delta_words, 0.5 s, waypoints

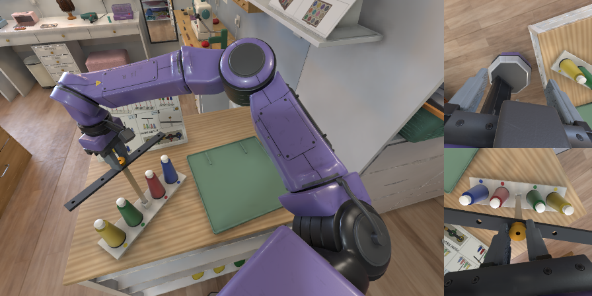R -286 432 345, 0 100 0, -24 0 -97, 27. L -459 411 14, 0 100 0, 23 0 97, 94. Base. Camera 724, 0 74 67, 100 0 0

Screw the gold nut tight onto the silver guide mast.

R right 0 ccw 8 open 15 L right 0 B500500500
